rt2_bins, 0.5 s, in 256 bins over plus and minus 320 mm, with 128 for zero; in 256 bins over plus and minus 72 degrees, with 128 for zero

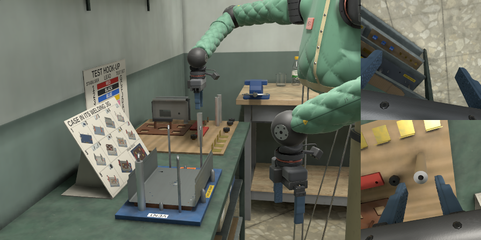R 491 -385 199, -1 0 -100, 43 90 0, 42. L 453 455 102, 0 0 -100, 0 100 0, 110. Base. Camera 872 1358 583, -16 -96 -24, -98 18 -4

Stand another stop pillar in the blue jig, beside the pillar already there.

0 128 128 125 128 128 128 158 128 128 128 128 128 128 0 128 128 128
